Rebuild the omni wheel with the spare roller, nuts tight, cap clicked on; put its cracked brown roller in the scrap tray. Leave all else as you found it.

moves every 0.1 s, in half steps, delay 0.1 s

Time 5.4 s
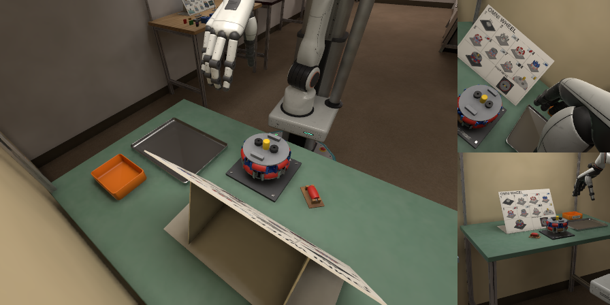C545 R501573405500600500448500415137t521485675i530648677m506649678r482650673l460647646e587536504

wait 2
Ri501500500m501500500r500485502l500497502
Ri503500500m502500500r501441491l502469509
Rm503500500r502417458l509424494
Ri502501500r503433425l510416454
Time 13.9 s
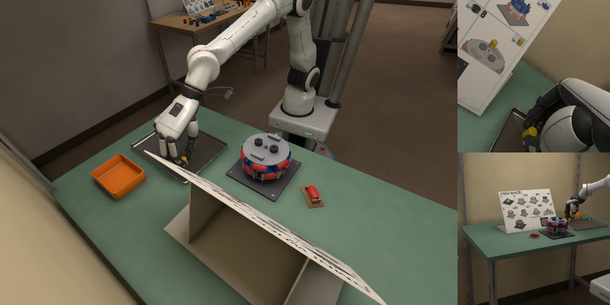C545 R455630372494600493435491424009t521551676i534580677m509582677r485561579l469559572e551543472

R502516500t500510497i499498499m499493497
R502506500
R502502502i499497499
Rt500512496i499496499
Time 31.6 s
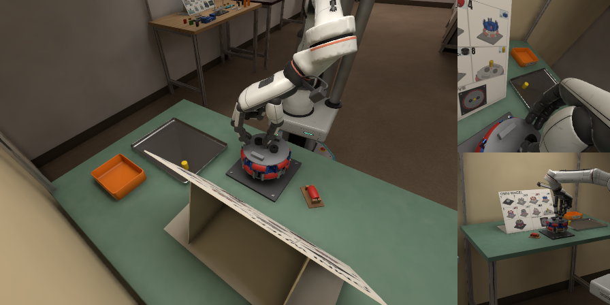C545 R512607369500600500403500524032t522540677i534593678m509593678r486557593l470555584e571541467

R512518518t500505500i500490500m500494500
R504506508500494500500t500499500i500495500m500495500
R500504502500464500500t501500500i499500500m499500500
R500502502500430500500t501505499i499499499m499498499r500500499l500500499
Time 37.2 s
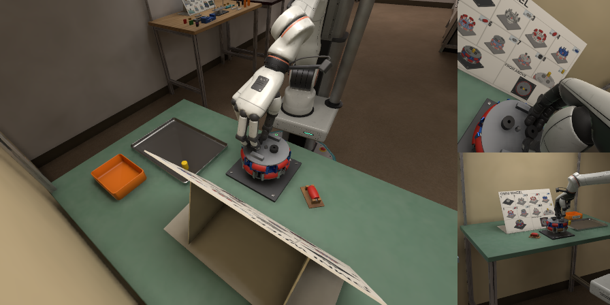C545 R515611372501600499420501440021t520546675i533588677m508588677r486560580l469559573e577536491

R498498498502580502500t501497502i500502501m501501501r500497510l501496506
R498496496502588502500t501497501r500498512l501498510
R498498496504592502500t501503499i500498499m500498499r500499508l501499507
R500500498504578502500t500504500i500496500m500496500r500500504l500500505
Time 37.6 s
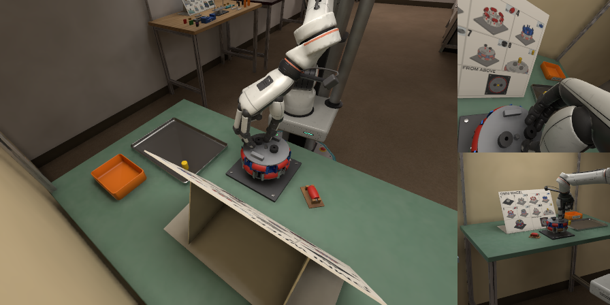C545 R514610371501600498400501497026t521543676i533590678m509589678r486557592l470555582e574538476

R500500498504544500500i500496500m500495500l500500502
R498500500502500500500t500502501i500497501m500496501
R498500502502452500500t501504500i500496500m500501500
R500500504502420500500t502505498i500498499m500497498r500500499l501500499
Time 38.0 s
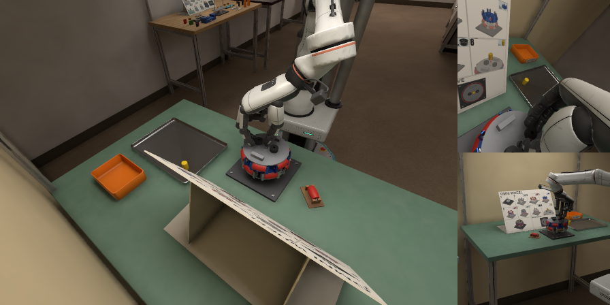C545 R514610371500600500401500516018t520546677i533585678m509585678r486557594l469555585e573539474

R500500504500412500500t501512496i499496498m500494497r500500496l501501496
R500500506498414500500t501517494i499493497m499491496
R500498506496420500500r500500496l501501496
R500498504496432500500t500516495r500500496l501501497
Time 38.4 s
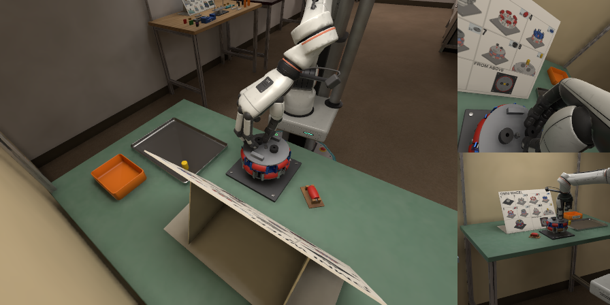C545 R515611371500600502412501453014t522549676i534584677m509585677r486557590l470556581e576536489

R500498504496442498500m500491497r500500496l501501497
R500498504496446498500t499515496r500501496l500501497
R500498504496448498500r499501496l500500497
R500500502498448498500r499501496l500501497
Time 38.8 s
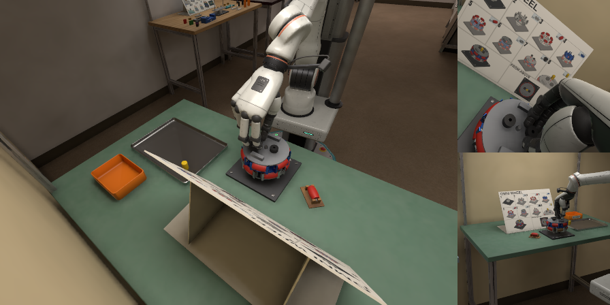C545 R515610372500600501437501422014t521549676i534583677m509585678r486557586l470558577e577536493

R500500502498448498500
R500500502498450498500r500501497l500501497
R500498502498458498500
R500494502498478498500r500502498l500501498
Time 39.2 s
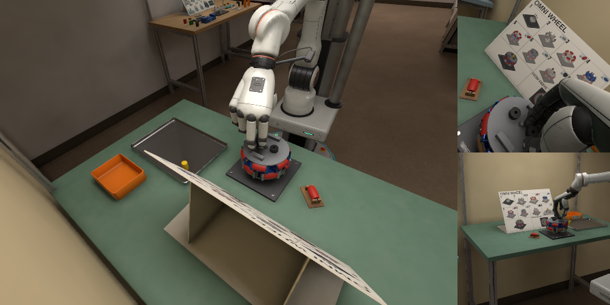C545 R514610372499600501475501403014t520549676i534583677m509585678r486558581l469559573e575536490

R500492502t501513496i499495499
R502490502t501510497i499497499m499493497r499502499
R502490502t501512496i499496498m499491496
Rt501514496i499495498
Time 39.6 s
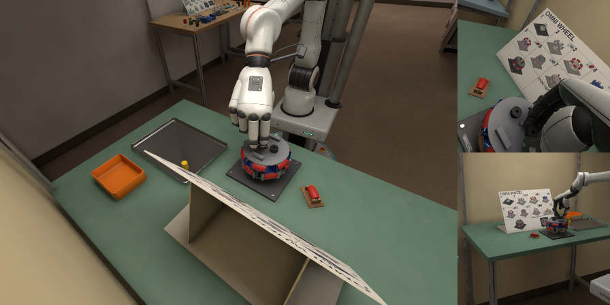C545 R514609372500600500481500402014t520549676i533583677m509585678r486560579l469560572e575536490

hold
Rt500509497i500497499m500493497
hold
R498492502
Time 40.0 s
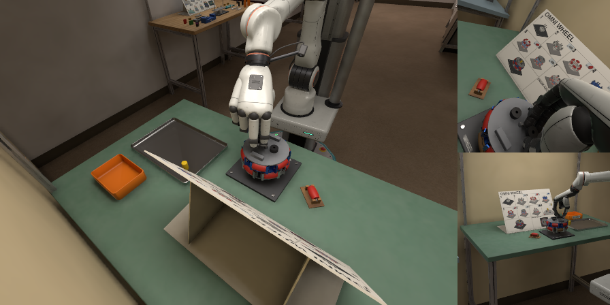C545 R514609372500600500481500402014t520549676i533583677m508585678r485561579l469560572e575536490

R492472504500502500500t501510497
R472462512500506500500
R438472525500514500500i499498500
R409486535500518500500
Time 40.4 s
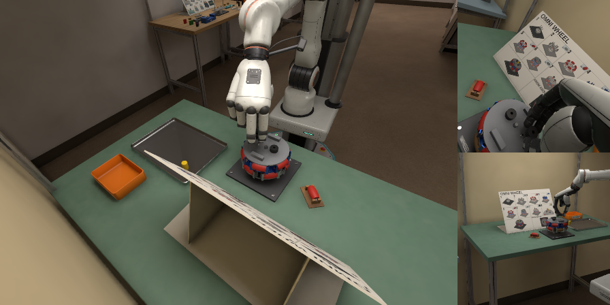C545 R510603373500600500478500403015t520548676i534583677m509585678r485561579l469560572e574536490

R399494538500518500500t501512497i499496499m500492497
R397500538500520500500t501514496i499495498m500491496
R397504538500520500500t501516495m500490496
R397512538500520502500
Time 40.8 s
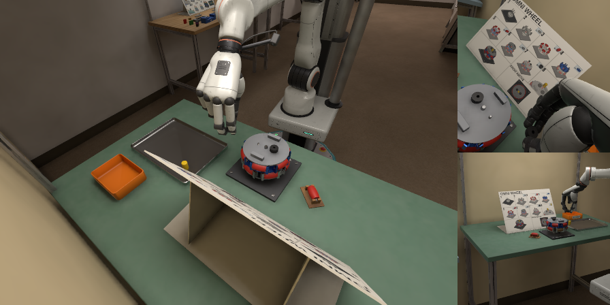C545 R491602380501600500465500406014t520549676i533583677m509585678r485561579l469560572e570536487

R401526538500520502500
R409544535502518502500
R424564529502518502500
R442580523500520504500
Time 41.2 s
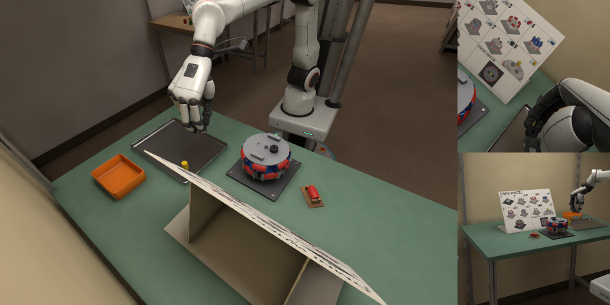C545 R469608388502600500452501412014t520549676i533583677m509585678r485561579l469560572e562538483

R462592517500520504500
R478588510500516504500
R490570504500512504500
R498548502500508504500
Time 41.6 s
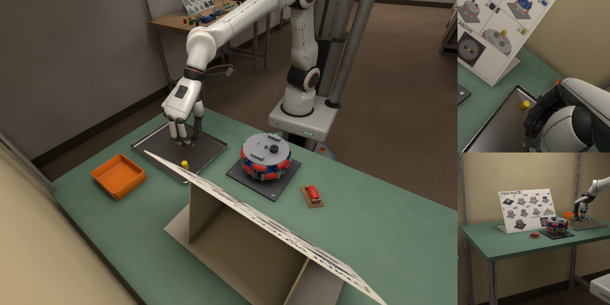C545 R459629392501600500440501420014t520549676i533583677m509585678r485561579l469560572e556540480

R504530502
R504518500t500511497i500498499m499492496
Rt500509498i500498500
hold
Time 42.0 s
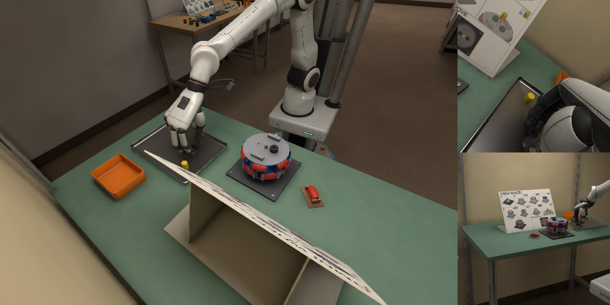C545 R459635392500600500438500422014t519549676i534583677m509585678r485561579l469560572e556540480

hold
R500500502
Rt500506498i499499499m500495498
Rt500501500i500499500m500499500
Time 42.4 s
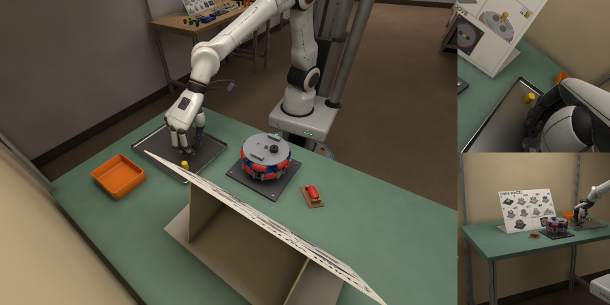C545 R459635392500600500438500422015t519548676i534583678m509585677r485561579l469560572e556540480

Rt500499500i500501500m500501500
Rt500498500i500502500m500501500
Rt500498500i500502500m500502500
Rt500497500i500503500m500502499
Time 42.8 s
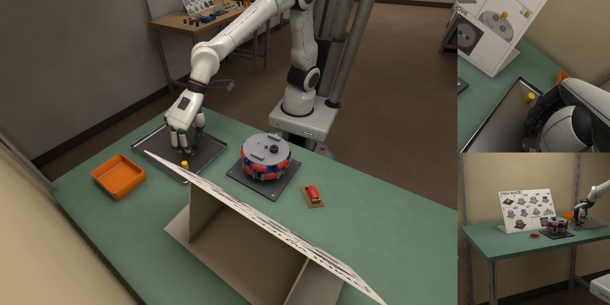C545 R459635392500600500438500422018t520547676i534585678m509587678r485561579l469560572e556540480

Rt500492500i500507500m500506499r500499502l501498503
Rt501491501i500507500m500506500r500499505l500498505
Rt502491501i500507501m500503501r501496507l501497508
Rt502494501r500498509
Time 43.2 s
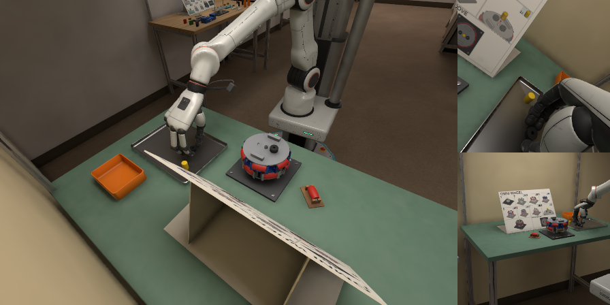C545 R459635392500600500438500422031t520541676i534592678m509593677r486559583l469558576e556540480

R502492502i500501500r500500505l500500504
R502472502t501498501r500501505l500500502
R502446500500494500500t500501500i500499500r500500503l501499503
R510424496500480500500t500503500r500500503l501499503
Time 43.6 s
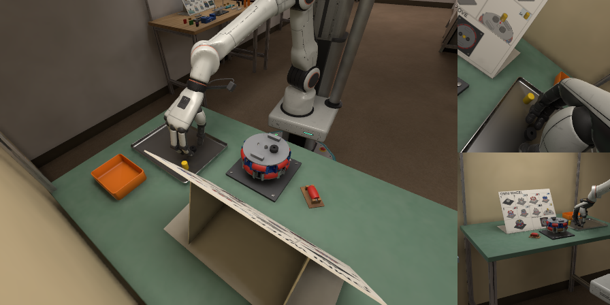C545 R459631392500600500438500421036t522536677i534594678m509593678r486558591l469556582e557540480

R520416492500470500500t500504500r500500502
R534416485500466498500
R548426477500464498500
R560438471500462498500
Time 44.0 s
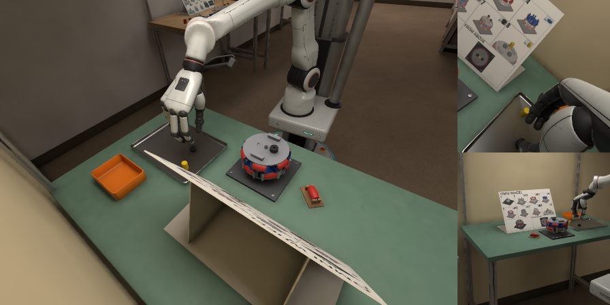C545 R464614389499600500457500410032t522540677i534593678m509593678r486558594l470556584e559539482

R571452467500464498500
R577466463500464498500
R583476461500464498500
R585482461500464498500
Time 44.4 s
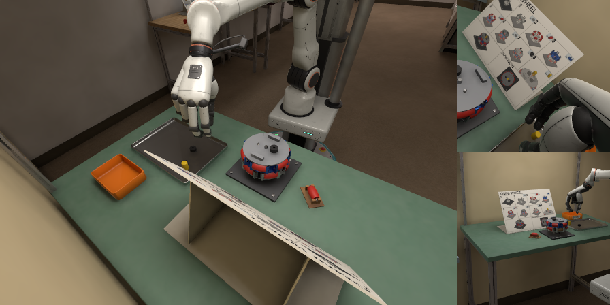C545 R479605382499600500483500401032t522540677i534593678m509593678r486558594l470556584e561539481

R585488461498464496500
R585494459498464496500
R585496459500464498500
R585498461500464498500
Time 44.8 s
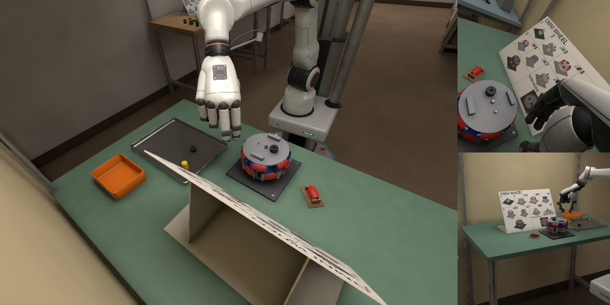C545 R498602373499600500510500401032t522540677i534593678m509593678r486558594l470556584e563539479

R585498461500464496500
R585498461500464496500
R577500463500468498500
R558504473498476498500
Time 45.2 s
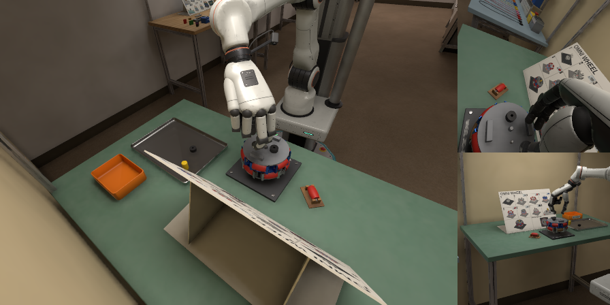C545 R516602364499600501536501407032t522540677i534593678m509593678r486558594l470556584e563540475

R538510485498484498500
R518520494
R506524498500498498500
R500514502
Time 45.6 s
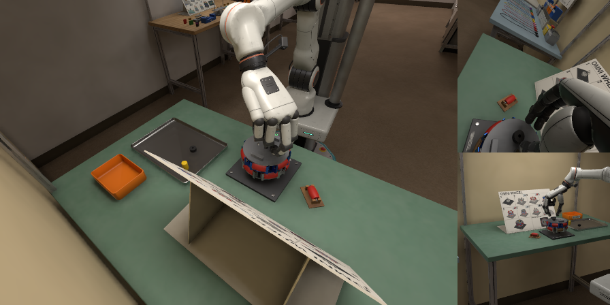C545 R522605361499600500545500411032t522540677i534593678m509593678r486558594l470556584e563540473

R500502502
hold
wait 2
R500502494
R500506484
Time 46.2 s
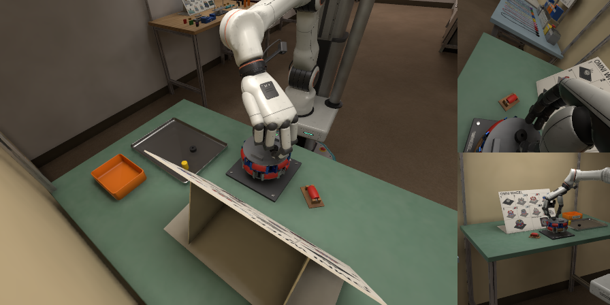C545 R522607361500600500545500411032t522540677i534593678m509593678r486558594l470556584e562540473

R506514476
R514520474
R522516476t500501499
R530512480t502503499
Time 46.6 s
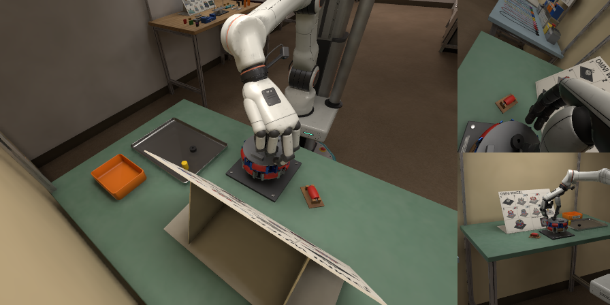C545 R524609356499600501545501411035t518537677i534593678m509593678r486558594l470556584e561542469

R538506495t506504499
R538502511t509504500
R530500526t511501501
R515500538t513496502
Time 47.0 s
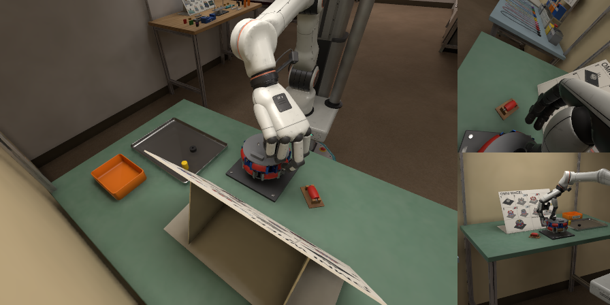C545 R531610354500600500546501411026t517546675i534593678m509593678r486558594l470556584e564540471

R491500538t507494502
R476498530t502494501
R470488522t497495501
R466480513t495496501
